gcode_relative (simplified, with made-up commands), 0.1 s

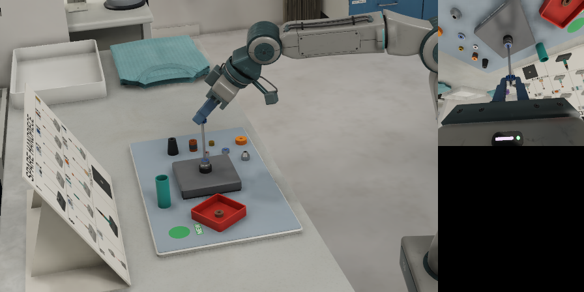R 635 -66 176, 63 -14 -77, 24 97 1, 19. Base. Camera 529 1363 852, 4 -88 -47, -100 -2 -5

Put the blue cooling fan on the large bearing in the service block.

G91 G1 X-0.9 Y0.2 Z-17.4 A0.0 B0.0 C0.0 S9.3
